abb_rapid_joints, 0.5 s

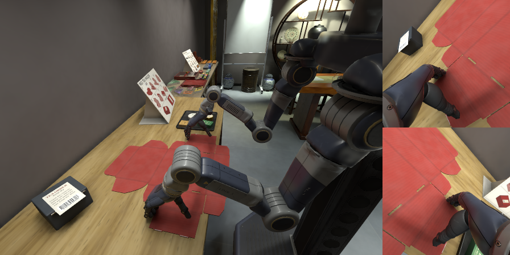R joints -2 23 0 101 2 -98 -4, 487 -172 825, -18 -3 -98, 97 13 -19, 96, tips 15 -12 123, 21 106 124, 4 106 125, -13 107 122, -28 104 102. L joints 12 25 3 98 9 -98 -20, 492 269 825, -18 3 -98, -97 15 19, 96, tips 15 12 123, 21 -105 124, 4 -107 125, -13 -107 122, -28 -104 102. Torso joints 529. Base. Camera 334 584 1317, 21 -84 -49, -97 -22 -4
T_ROB_R: MoveAbsJ [-2.1,22.7,-0.4,101.5,2.3,-97.8,-4.2], vmax, fine, tool0;
T_ROB_R: g_MoveTo 96.0;
T_ROB_R: Set_thumb [15.0,-12.1,123.0];
T_ROB_R: Set_index [21.0,105.7,124.2];
T_ROB_R: Set_middle [3.7,105.8,125.3];
T_ROB_R: Set_ring [-12.5,106.7,121.6];
T_ROB_R: Set_little [-28.2,104.4,102.2];
T_ROB_L: MoveAbsJ [11.7,25.3,2.7,97.8,8.8,-98.5,-19.8], vmax, fine, tool0;
T_ROB_L: g_MoveTo 96.0;
T_ROB_L: Set_thumb [15.0,12.2,123.0];
T_ROB_L: Set_index [20.9,-105.2,124.4];
T_ROB_L: Set_middle [3.9,-106.5,124.9];
T_ROB_L: Set_ring [-12.6,-106.9,121.5];
T_ROB_L: Set_little [-28.2,-104.4,102.2];
Set_torso [529.4];
Set_base [0.0,0.0,0.0];

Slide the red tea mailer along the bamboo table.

T_ROB_R: MoveAbsJ [-2.6,16.1,-0.7,110.5,2.0,-101.3,-3.3], vmax, fine, tool0;
T_ROB_R: Set_thumb [14.9,-12.0,123.1];
T_ROB_R: Set_index [21.1,105.6,124.3];
T_ROB_R: Set_middle [4.3,103.1,125.4];
T_ROB_L: MoveAbsJ [13.1,19.0,3.5,106.8,9.6,-102.6,-21.1], vmax, fine, tool0;
T_ROB_L: Set_thumb [15.0,12.0,123.1];
T_ROB_L: Set_index [20.9,-107.2,123.4];
T_ROB_L: Set_middle [3.9,-101.5,126.9];
